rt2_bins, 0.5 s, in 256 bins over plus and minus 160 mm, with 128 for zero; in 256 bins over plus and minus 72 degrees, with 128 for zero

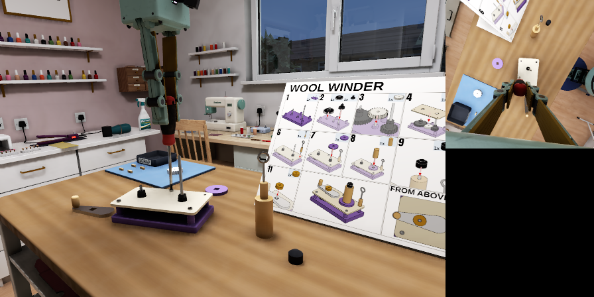R 665 103 219, 0 0 -100, -99 -12 0, 31. Base. Camera 208 -296 270, 84 49 -22, 50 -87 -4

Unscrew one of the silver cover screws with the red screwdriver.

0 130 128 128 128 127 206 255 128 128 128
